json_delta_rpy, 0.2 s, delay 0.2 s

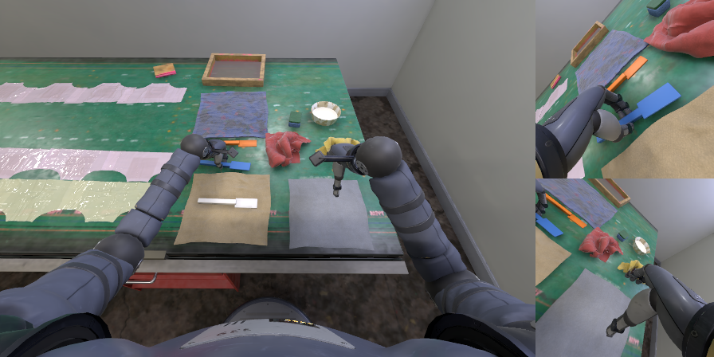R 480 -181 1012, 0 0 -100, 100 0 0, 96, tips 15 -12 123, 21 106 124, 4 106 125, -13 107 122, -28 104 102. L 640 173 865, 0 1 -100, -99 15 0, 14, tips 15 -32 125, 24 -60 125, 7 -60 125, -9 -41 57, -21 -41 52. Base. Head 0 55. Camera 122 0 1504, 57 0 -82, 0 -100 0

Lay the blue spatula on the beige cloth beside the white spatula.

{"left": {"position": {"x": -5.4, "y": -1.0, "z": 9.4}, "grip": 0.00, "ring": {"ring_x": 0.4, "ring_y": -1.7, "ring_z": -0.7}}}
